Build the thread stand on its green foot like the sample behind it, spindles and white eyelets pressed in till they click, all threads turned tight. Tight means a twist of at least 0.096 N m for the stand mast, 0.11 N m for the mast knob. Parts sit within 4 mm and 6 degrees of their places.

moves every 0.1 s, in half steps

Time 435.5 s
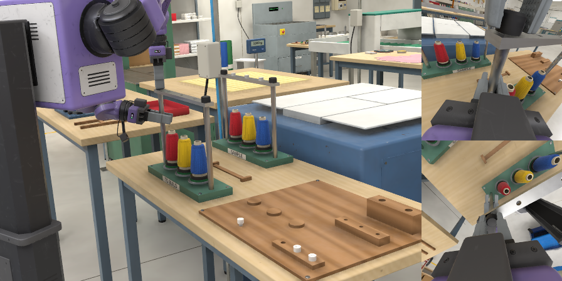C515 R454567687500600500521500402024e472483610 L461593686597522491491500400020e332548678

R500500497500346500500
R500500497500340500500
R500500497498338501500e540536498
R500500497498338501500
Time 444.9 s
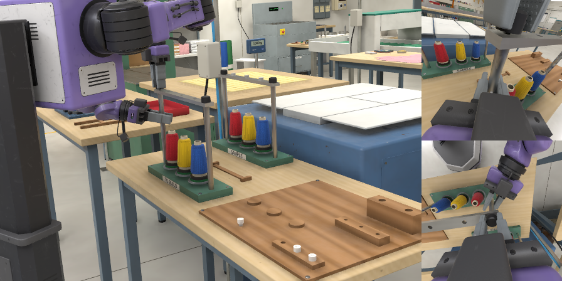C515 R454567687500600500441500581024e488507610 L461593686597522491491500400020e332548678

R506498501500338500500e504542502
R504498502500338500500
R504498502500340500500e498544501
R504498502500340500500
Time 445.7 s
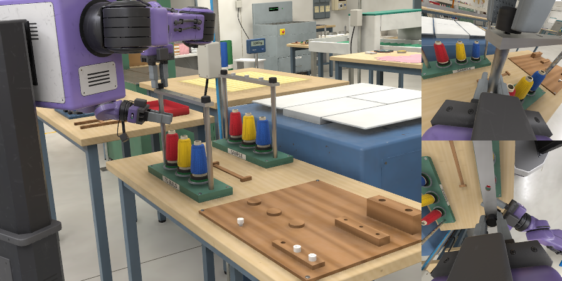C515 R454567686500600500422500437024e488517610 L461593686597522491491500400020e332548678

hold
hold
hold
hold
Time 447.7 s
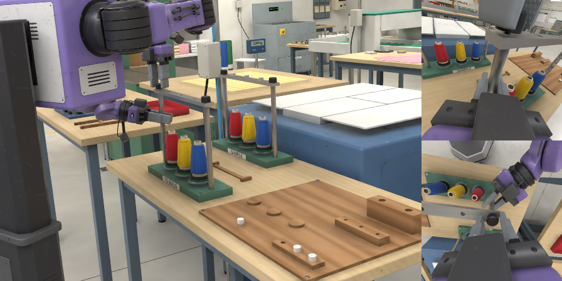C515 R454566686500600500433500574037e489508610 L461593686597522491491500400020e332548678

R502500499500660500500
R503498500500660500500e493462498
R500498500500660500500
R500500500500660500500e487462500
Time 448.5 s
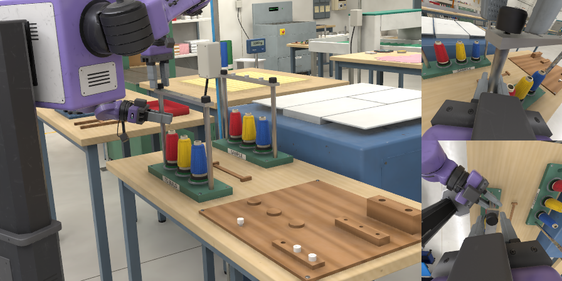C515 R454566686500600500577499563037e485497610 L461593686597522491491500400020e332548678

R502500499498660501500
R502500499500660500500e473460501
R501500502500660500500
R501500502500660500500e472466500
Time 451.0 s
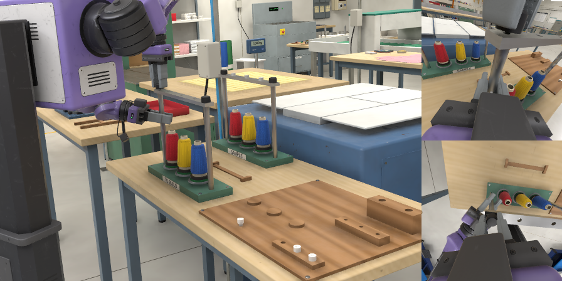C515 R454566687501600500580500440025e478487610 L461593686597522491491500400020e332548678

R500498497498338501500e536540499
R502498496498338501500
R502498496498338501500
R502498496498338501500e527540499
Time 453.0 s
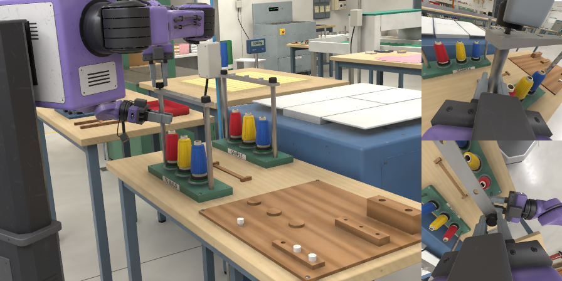C515 R454566686500600500404499471025e489515610 L461593686597522491491500400020e332548678

R503500500502364499500
R500500500500406500500
hold
hold
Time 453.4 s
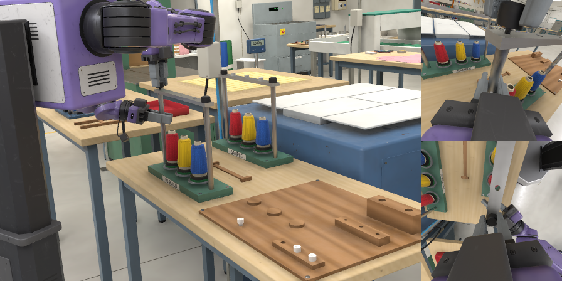C515 R454566687500600500436500423025e488518610 L461593686597522491491500400020e332548678

R500500500
hold
hold
hold
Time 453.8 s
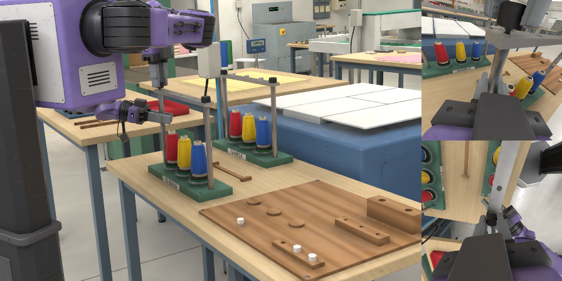C515 R454566686500600500438500421025e488518610 L461593686597522491491500400020e332548678

R500490500500502500500 L500500500500500500518
R502480499500506500500 L496500501
R504472499500518500500 L476496502
R510470497500530500500e507484497 L453490502
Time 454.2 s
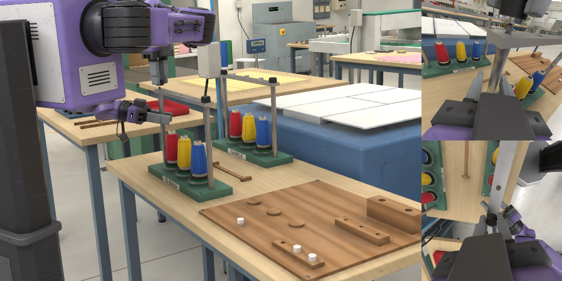C515 R454563687500600500435500424025e488517610 L460593686597522491491500400038e331548678

R517472496500542500500 L431484504501498502500
R528478493500550500500 L421480498500496500500
R539486491500554500500 L428478478500492500500
R551494487500556500500 L447480448500490500500
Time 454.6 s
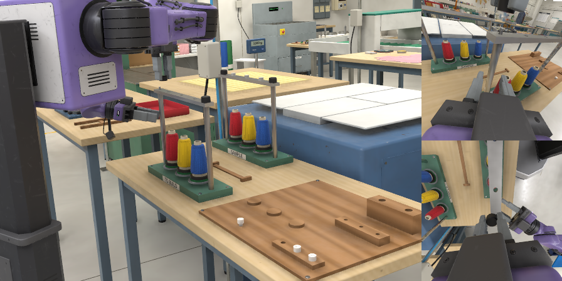C515 R458560686500600500418500442025e490514609 L449590686597522493493500400038e321544675

R562502481500556500500 L479482411500488500500
R568508476500556500500e549498468 L508484380500486500500
R574516471500556500500e551504461 L533488363500488500500
R577522465500556500500e554508456 L547490358500488500500e514604416
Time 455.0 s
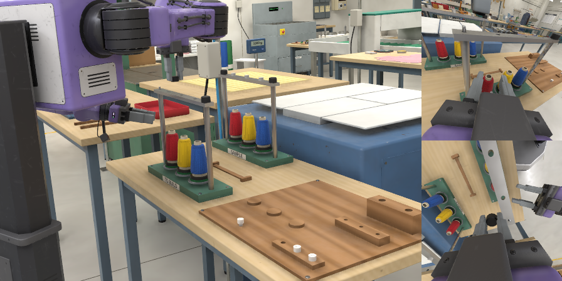C515 R468561682500600500405500468025e497513605 L450588669598522499499500400038e315551667

R582530459500556500500e558510450 L558492362500488500500e534602418
R583538453499554498500e560510444 L567492363500488500500e552600421
R584544445500554500500e562514437 L574494365500488497500e566596423
R583548437499556498500e561516432 L579496366500488497500e578594416
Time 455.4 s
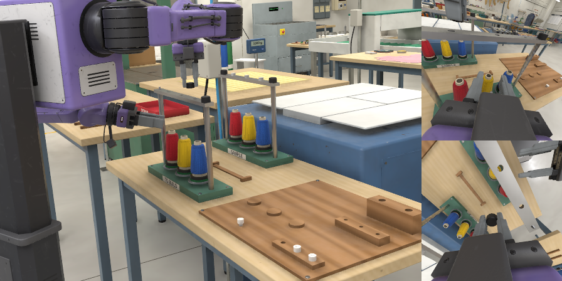C515 R480567676500600500400500495025e506515597 L460587649597522505505500400038e321566655

R583552430500556500500 L585496367500488497500e590586414
R582556423500556500500 L590498370499490498500
R580562417498556501500 L594500375502490499500
R576564413498556501500 L596502383502490499500e605560391
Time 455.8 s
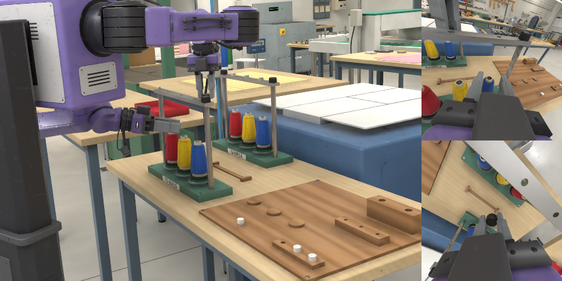C515 R492575665500600500403500524025e515517586 L473587630597521511511500401038e335579642

R575568408498556501500 L587504401502490499500e593546393
R571570404500556500500 L575502424500492497500e579532407
R569572400500554500500 L551502451499494498500
R564574399499554498500
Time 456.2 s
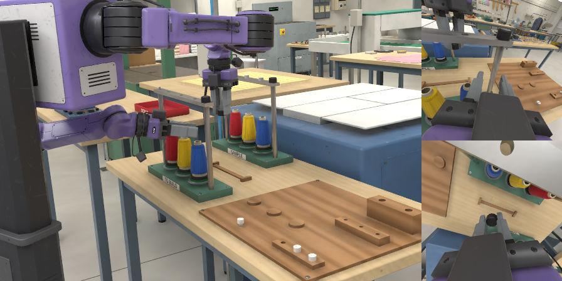C515 R503585651500600501414500550025e522520571 L484588619597520515515500401038e348585628

R563576397499554498500e525520397
R560578397499556498500e517524401
R560576400500556500500
R559578401500556500500
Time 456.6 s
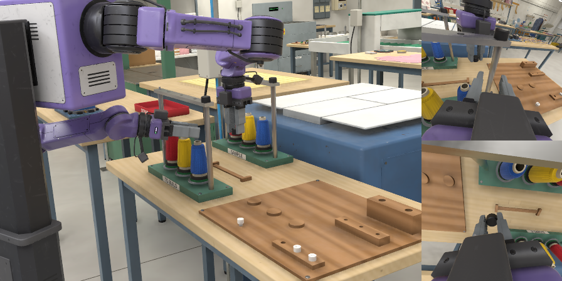C515 R513597636500600500431500573025e525523557 L485588618597520515516500401038e350585626

R558576404500556500500
R556578408500556500500
R555574412500556500500
R552574419500556500500
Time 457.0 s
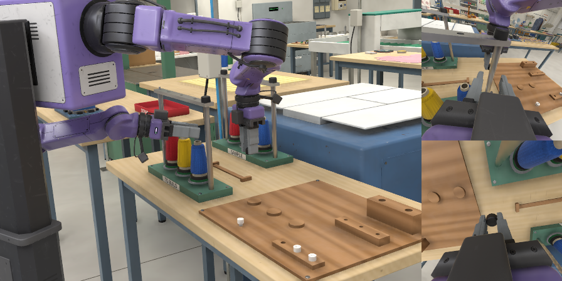C515 R521608622500600500455500589025e526525545 L485588618597520515516500401038e350585626

R549572424500556500500e494514448
R548570430500556500500e493516457
R546568437500556500500
R544564443500556500500
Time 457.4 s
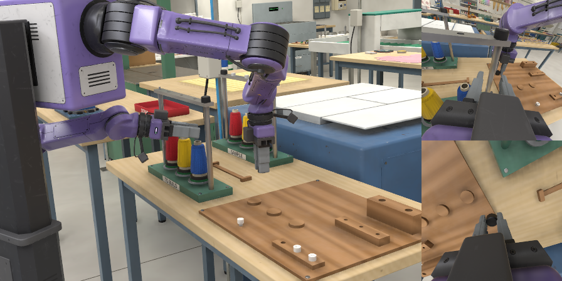C515 R528619612500600500482500598025e525527537 L485588618597520515516500401038e350585626

R537560454500554500500
R534556459500556500500
R527550470500554500500
R521546475499554498500
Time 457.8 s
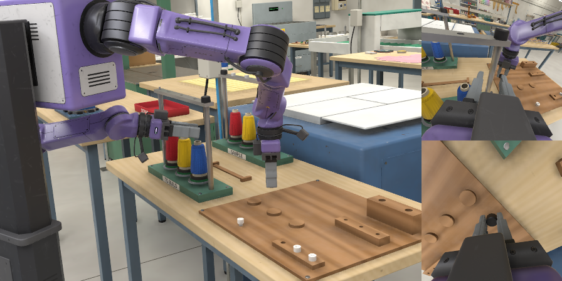C515 R533627606500600500510500600025e524528535 L485588618597520515516500401038e350585626

R513536484499546498500
R508528491500538500500
R505522496500526500500
R502522499
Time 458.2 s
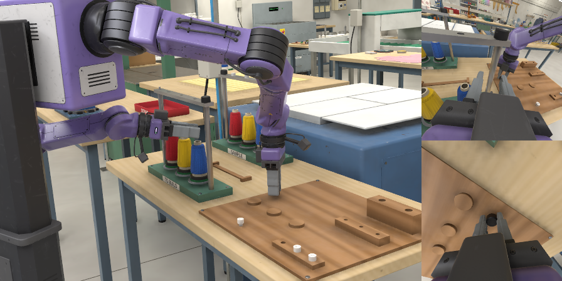C515 R535632605500600500529500596025e524529536 L485588618597520515516500401038e350585626

R500516500
hold
hold
hold
hold
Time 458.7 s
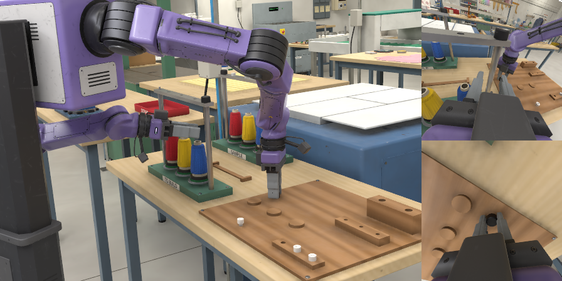C515 R535633605500600500531500595025e524530537 L485588618597520515516500401038e350585626

R500500500500500500514
hold
hold
hold
R500482500500502500500e498498488
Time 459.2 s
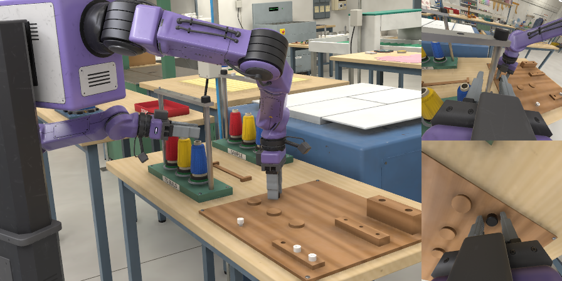C515 R535633605500600500531500595039e524530537 L485588618597520515516500401038e350585626

R498452501500506500500e499486477
R496414501500518500500e501470466
R491380502500532500500e500456456
R484358503500544500500e499452454
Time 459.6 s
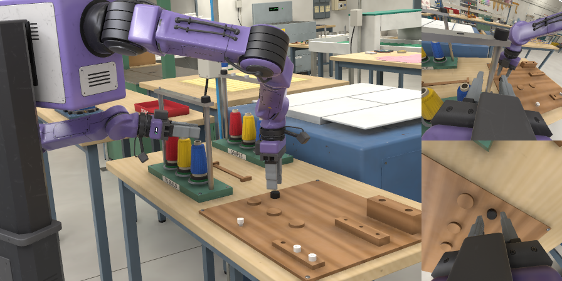C515 R534624605500600500537500593039e524527533 L485588618597520515516500401038e350585626

R474348506500552500500
R465346508500556500500
R455350508500558500500
R447358507498558501500
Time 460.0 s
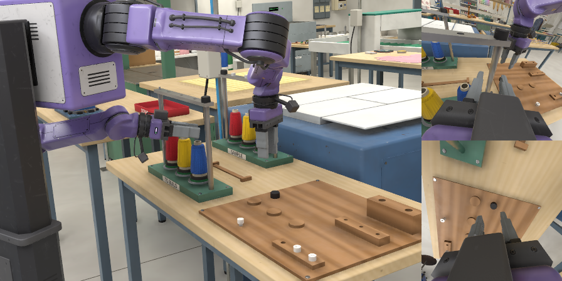C515 R530602606500600501560499580039e524520526 L485588618597520515516500401038e350585626

R438366506498558501500
R433374506498558501500
R427380505498558501500
R424388505498558501500
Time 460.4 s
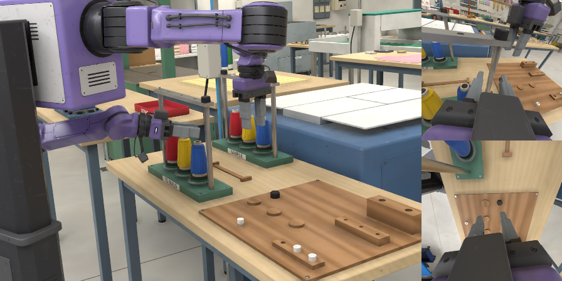C515 R521583607500600501581499559039e523515524 L485588618597520515516500401038e350585626

R423396506498558501500
R422406509498558501500e508484516
R422416512498558501500
R424426518500558500500
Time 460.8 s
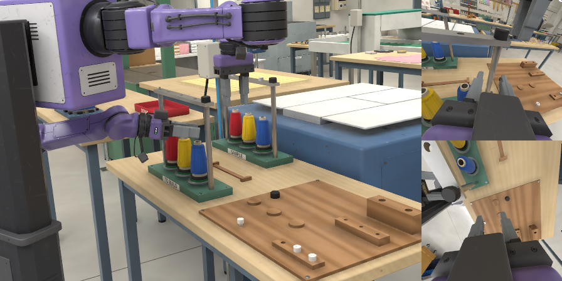C515 R510568608500600500594500533039e524512525 L485588618597520515516500401038e350585626

R428436522500558500500
R433446529500556500500
R440458534498556501500
R448470537498556501500
